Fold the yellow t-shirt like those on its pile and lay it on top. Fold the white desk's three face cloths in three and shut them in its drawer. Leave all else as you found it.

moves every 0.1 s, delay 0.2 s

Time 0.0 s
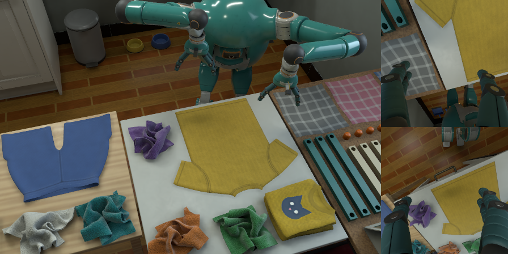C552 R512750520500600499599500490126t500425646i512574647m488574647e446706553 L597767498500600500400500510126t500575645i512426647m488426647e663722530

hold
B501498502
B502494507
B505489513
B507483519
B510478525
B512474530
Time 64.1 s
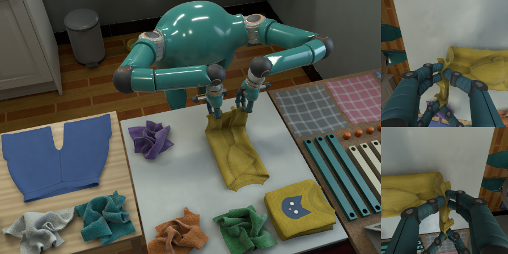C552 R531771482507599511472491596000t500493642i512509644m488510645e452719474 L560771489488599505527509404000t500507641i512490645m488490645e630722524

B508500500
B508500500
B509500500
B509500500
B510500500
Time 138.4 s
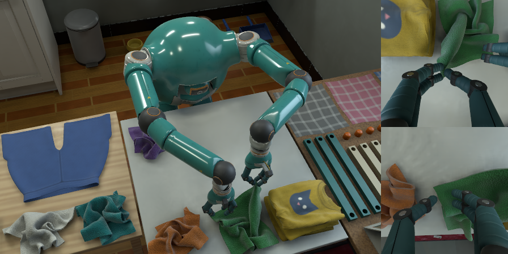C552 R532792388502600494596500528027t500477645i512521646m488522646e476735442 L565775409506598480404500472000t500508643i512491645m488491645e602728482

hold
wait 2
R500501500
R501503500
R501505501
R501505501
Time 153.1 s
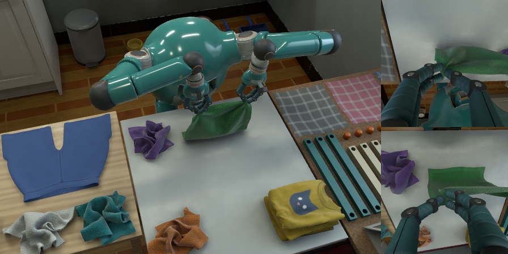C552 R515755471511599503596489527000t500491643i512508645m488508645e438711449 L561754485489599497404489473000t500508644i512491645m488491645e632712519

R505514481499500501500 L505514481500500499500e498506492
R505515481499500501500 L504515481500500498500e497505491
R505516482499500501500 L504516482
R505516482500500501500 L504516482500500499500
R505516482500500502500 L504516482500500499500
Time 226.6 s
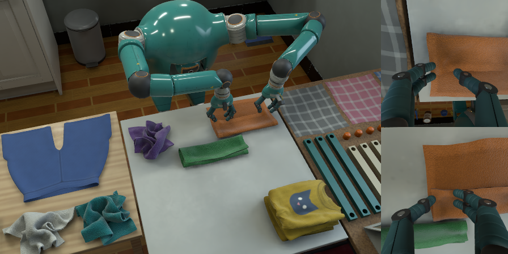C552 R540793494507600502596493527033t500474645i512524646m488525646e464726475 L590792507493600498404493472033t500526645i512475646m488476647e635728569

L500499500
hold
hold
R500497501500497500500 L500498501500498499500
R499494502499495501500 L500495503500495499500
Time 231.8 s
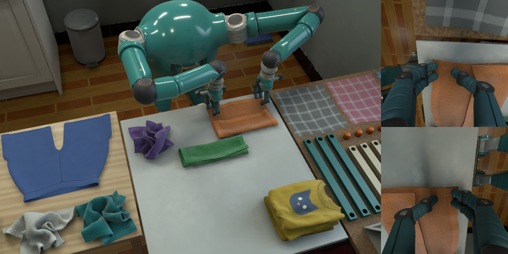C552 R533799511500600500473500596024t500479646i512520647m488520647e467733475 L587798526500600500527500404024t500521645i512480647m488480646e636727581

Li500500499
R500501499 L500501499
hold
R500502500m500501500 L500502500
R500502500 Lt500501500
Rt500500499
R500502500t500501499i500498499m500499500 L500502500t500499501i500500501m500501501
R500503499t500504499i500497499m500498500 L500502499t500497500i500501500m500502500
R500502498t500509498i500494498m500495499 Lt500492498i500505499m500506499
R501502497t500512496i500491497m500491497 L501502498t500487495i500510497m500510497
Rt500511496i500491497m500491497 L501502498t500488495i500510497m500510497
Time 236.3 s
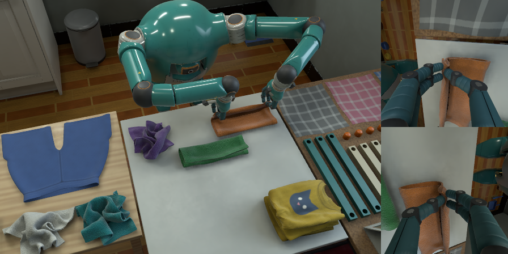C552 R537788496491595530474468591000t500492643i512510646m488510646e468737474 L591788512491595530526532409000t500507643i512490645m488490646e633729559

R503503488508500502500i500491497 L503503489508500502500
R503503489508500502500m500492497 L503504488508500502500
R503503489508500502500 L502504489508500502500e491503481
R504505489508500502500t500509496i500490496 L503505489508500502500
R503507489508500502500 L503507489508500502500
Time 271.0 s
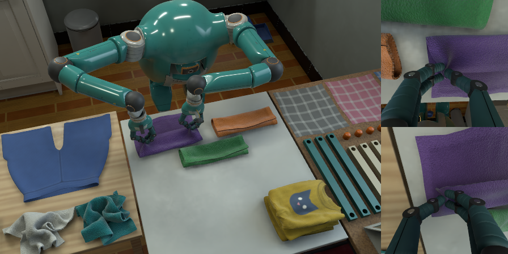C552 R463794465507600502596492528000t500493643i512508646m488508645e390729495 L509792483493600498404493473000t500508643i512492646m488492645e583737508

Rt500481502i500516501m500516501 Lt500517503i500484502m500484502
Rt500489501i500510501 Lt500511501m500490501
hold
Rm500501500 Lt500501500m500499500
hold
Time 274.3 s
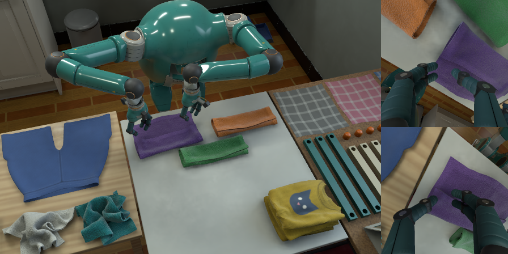C552 R457786473500600500561500579026t500478645i512521646m488522647e387726499 L509785491500600500439500421026t500522645i512479646m488479646e581728509

R498501507500483500500t500499500m500499499 L498501507501483499500
R498500507500483500500t500503500i500497500m500496499 L499501507501483499500t500496499i500503499m500502500
R497500508500483500500t500501500i500499500m500499500 L499501508500483500500t500499500i500499500m500499500
R497502508501483500500t500504499i500497499m500496499 L499501508500483500500t500495499i500503500m500503500
R497504507501482500500t500499500i500501500m500501500 L498503507500484500500t500501501i500500501m500500501
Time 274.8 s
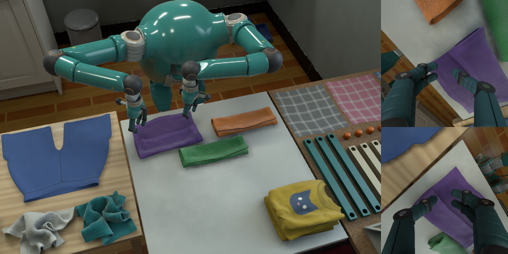C552 R456786477500600499532501595025t500478645i512521646m488520646e385726502 L508786496500600501468501405025t500522645i512480646m488480646e580726509

R497505506500483500500 L498506507500484500500
R497507507500483500500i500501501 L499507507500484500500
R498509507500483500500 L499509507500484500500t500501500
R498510507500483500500 L499510507500484500500
R497509506500485500500t500500501 L499510507500486500500
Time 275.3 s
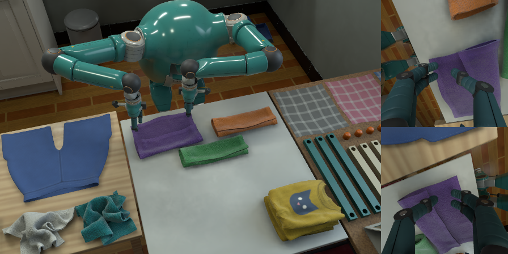C552 R454789481499600500499500600024t500479645i512520646m488520646e383727504 L507788500500600500499500400024t500521646i512480647m488480647e580725509

R498508505500487499500 L498509506500488500500
R499506504500490499500 L499507504500491500500
R499505503500493500500 L499504503500493500500
L500502502
hold
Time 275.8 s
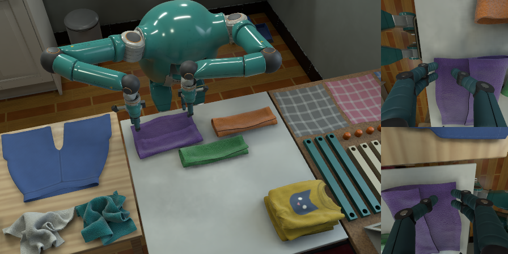C552 R453794484500600500471500596024t500478646i512520647m488520646e381728506 L506793503500600500525500403024t500521646i512480647m488480647e579726509

R500500500500500500500
hold
hold
R500502500 L500502499
R500504499 L499504499
R500504499 L499505499
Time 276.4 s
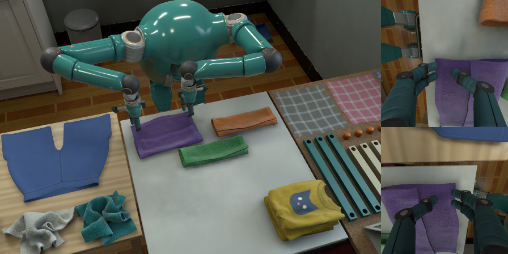C552 R452794484500600500469500595024t500479646i512520647m488520646e381728506 L506793503500600500527500404024t500521646i512480647m488480647e579726509

R499504500 L500504499
R499505500 L500504499
R500505499 L500505499
R500505499 L500505498
R500505499 L500505499e499499500
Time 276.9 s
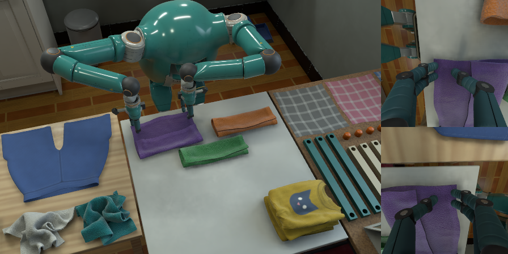C552 R452797484500600500469500595024t500479646i512520647m488520646e381728506 L506796503500600500527500404024t500521646i512480647m488480647e579728508

R500504500 L499505500
R500504500 L499504500
R500504500 L500504500
R500504500 L500504500
R500500500 L500499500
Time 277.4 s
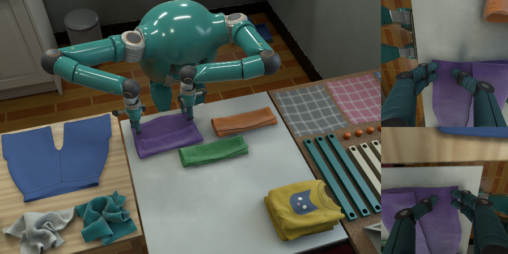C552 R452799484500600500470500595024t500479646i512520647m488520646e381729506 L505798502500600500527500404024t500521646i512480647m488480647e579728508

Rm500500501
Li500499500m500499500
hold
Rt500500499
hold
L500501500
R500501500m500501500 L500502500
R500502500 L500503500
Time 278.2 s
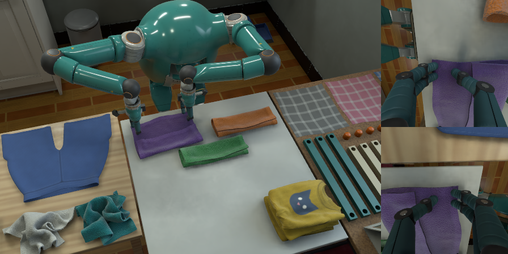C552 R452799484500600500469500595024t500479645i512520647m488520647e381729506 L505798502500600500527500404024t500521646i512480647m488480647e579728508

Rt500500501
Rm500501500
R500502500
Rt500501500i500498500m500499500 L500503499t500498500i500501500m500501500
R500502499t500506498i500494499m500495499 L501503498t500493498i500505499m500505499
R500502498t500511496i500491497m500491497 L501502498t500488496i500509497m500509497
R500502497t500513496i500490497m500490497 L501502498t500488496i500510497m500510497
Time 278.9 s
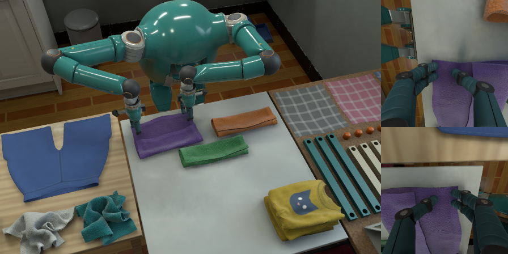C552 R452799484500600500469500595023t500479646i512519647m488519646e381729506 L505799502500600500527500404023t500521645i512480646m488480647e579728508

R501502497i500492498m500492498 L501502497t500491497i500508498m500508498
R501501498t500506498m500495499 Lt500494498i500505499m500506499
R500501498t500505498i500495499m500495499 L501502498i500504499
R500501497 L500502497t500495499i500504499m500504499
R501502497i500495499 L500502497m500504499
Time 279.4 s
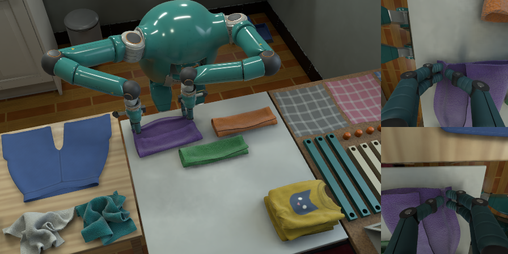C552 R453800482500600500469500595002t500491642i512510644m488510644e382729505 L506799501500600500527500404001t500509642i512490644m488490644e579729508

R501502497m500496499 L501502497i500505499m500505499
L501502497t500495498
R500502497t500506498 L501502497m500506499
R500502497m500496499 L501503497t500494498i500506499
R500502497 L501503496
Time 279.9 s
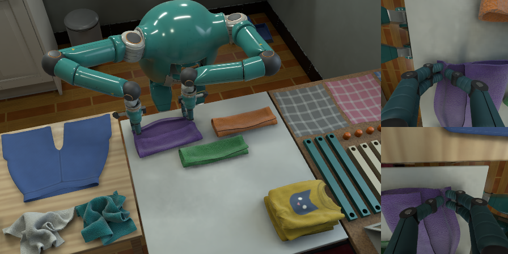C552 R453800482500600500469500595001t500491642i512509644m488509644e382729504 L506799500500600500527500404001t500508642i512490644m488490645e579729508

R500502497i500494498m500495499 Lm500506498
Rt500506498 Lt500493497i500506498m500507498
L501502498i500507498
R500503499
Rt500507497m500494498 L500503499
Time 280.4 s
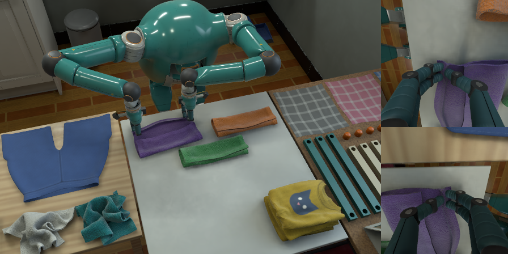C552 R453800481500600500470500595001t500491643i512509645m488509645e383730504 L506799499500600500527500404000t500508643i512491645m488491645e579729508

R500502499
hold
L500502499
hold
Lt500492497
hold
R500501499 L500501499501500500500
R500499499501500500500 L500499499m500507497
R501495498502500501500 L500495498502500500500i500507497m500508497
R501491497504500501500 L501490497503500501500
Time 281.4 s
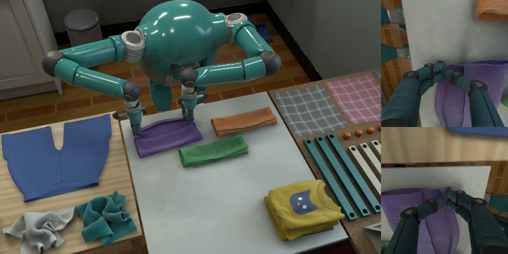C552 R453799480500600500470500595001t500491643i512509645m488509645e383730504 L506799499500600501527501404000t500508643i512491645m488490645e579729508

R501488496505500501500 L501487496504499501500
R502487494505499501500 L501487495506499501500
R502487492506499502500 L501487493507500501500i500508497
R503488490508500502500 L503488491507500502500
R504489488508500502500 L503489489508500502500
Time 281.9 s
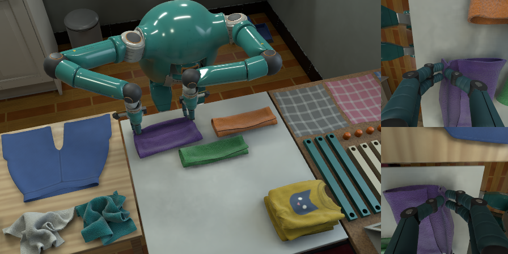C552 R454794478498600508469492595001t500491643i512509645m488509645e385729501 L507793497498600509528509404000t500508643i512491645m488491645e580728508

R504490487508500502500i500493498 L504491487508500502500
R504492486508500502500 L503493486508500502500
R504495486508500502500 L503496487508500502500
R503498486508500502500 L504498488508500502500
R503501487508500502500 L504500488508500502500
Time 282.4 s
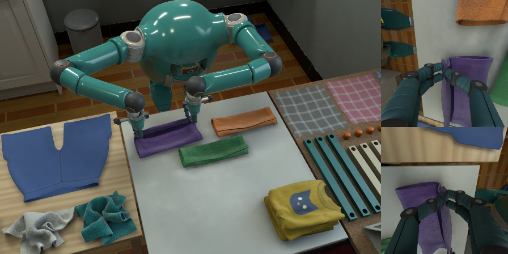C552 R456788471493597525470474592001t500491643i512509645m488509645e394731491 L509788490493597525527526407000t500508643i512491646m488491646e580731508

R504502488508500502500 L503501488508500502500
R504502488508500503500 L503503488508500502500
R503503488508500503500 L503503489508500502500
R503504488508500502500e517503488 L503503489508500502500t500492497
R503504488508500502500 L503504489508500502500
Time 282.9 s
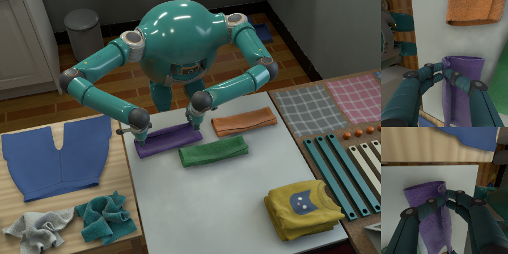C552 R458789465488591540472458587001t500491643i512509646m488509645e403734484 L511788485489591540525541413000t500508643i512491646m488491646e577736506

R503505488507500502500 L503506490508500502500
R503507489507500502500m500493498 L503507490508500501500m500509497
R503507490507500502500 L502508491507500501500
R502507492506500501500 L502507493505500502500
R502505495504500501500t500507497e510503495 L502505495504500501500t500492496i500509496
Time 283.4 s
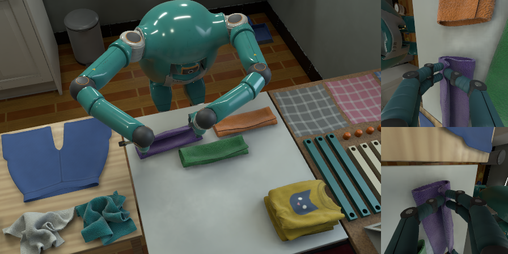C552 R460792459485584552474446580001t500491643i512509646m488509645e411737479 L513791480486584552523554419000t500507643i512491646m488490646e572741504

R501503497502500501500e507499497 L501503497503500500500
R500501498e504498498 L500502498
Re502498499
hold
hold
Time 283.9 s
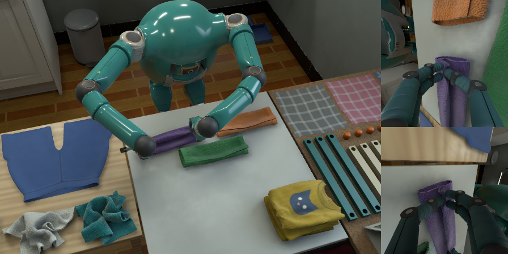C552 R460794457484581556475441577001t500491643i512509646m488509646e416738476 L513793478484581557523559422000t500507643i512491646m488491646e568744504

R500501500
hold
R500499500t500506498i500494497m500495497 L500499500499500500500t500493497i500507497m500507497
R500498499499501500500t500498500i500501499m500501499 L500498499498500500500t500502500i500500499m500500499
R501496498497501500500t500490503i500508501m500509501 L501497498497500500500t500511501i500492500m500492500
R501496497496501500500t500487503i500511501m500511501 L501496497497500500500t500514502i500489501m500489500
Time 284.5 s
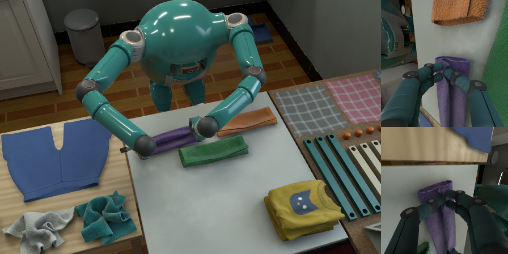C552 R460793457484581556475442577001t500491643i512510646m488509646e416738477 L513792478484581556523558422000t500508643i512491646m488490646e568744504

R501497498496501500500t500488502i500510501m500510501 L500496498496500499500t500511502i500491501m500491501
R500497498496501499500t500485501i500514501m500514501 L500496498495500499500t500513501i500487501m500487501
R500496498495501499500i500512500m500512500 L501496498495500499500t500512500i500488500m500488500
R500495499494501499500 L501496499494500499500t500509500
R501496499493500498500 L500496499493500498500
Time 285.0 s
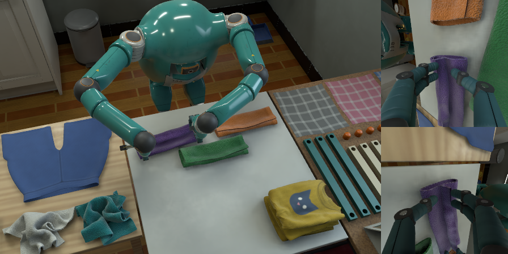C552 R461791456486585550476448582034t500473646i512524647m488524647e414736478 L514790476486586550523552418031t500525646i512477647m488477647e570741504

R500496499492500498500 L500496499492500498500
R500496499492500498500 L500496499492500498500
R500496499493500498500 L500496499493500498500
R500496499493500498500 L501496499493500498500
R500496499493500498500 L501496499493500499500
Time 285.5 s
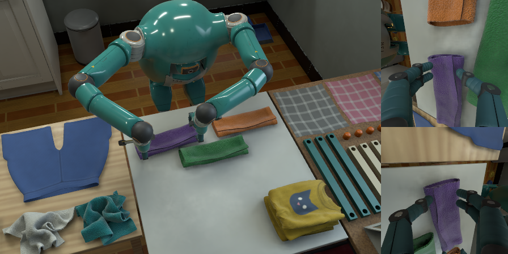C552 R461789455489592538474461588045t500469646i512531646m488531646e409733481 L514788475489592537525539411044t500531645i512470647m488470646e574736505

R500496500493500498500 L500496499492500499500
R501496500492500498500 L500495500492499498500
R500496500494500499500 L500496500495500498500
L500499500498500499500
hold
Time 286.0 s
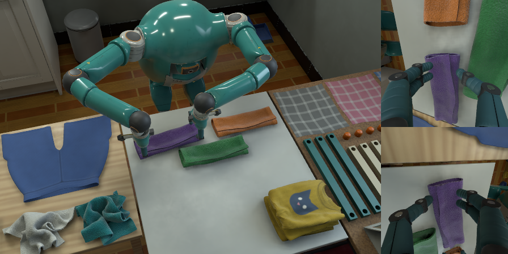C552 R461787454493596526473473593045t500469646i512531646m488531646e405731483 L514786475492597525527526407044t500531645i512470647m488470646e577732507

hold
hold
L500499500 B498500500
B492500500
B483500500
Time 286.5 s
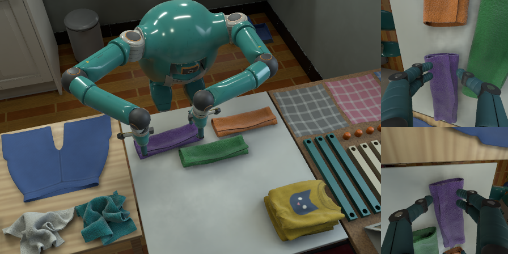C552 R461787454493597524473475593045t500469646i512531646m488531646e404731484 L514786475493597523527524407044t500531645i512470647m488470646e577732507

B473500499
B464500499
B457500499
B451501499
B444501499
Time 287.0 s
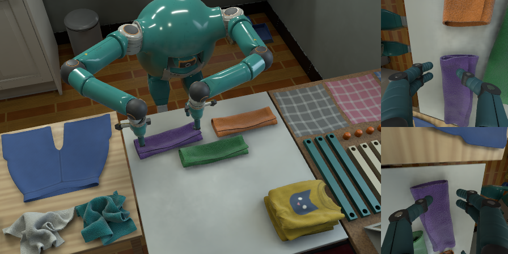C552 R457787467493597524473475593045t500469646i512531646m488531646e401731495 L510786487493597524527525407044t500531645i512470647m488470646e573731517

B439500499
B435500499
B434500499
B432500499
B432501499
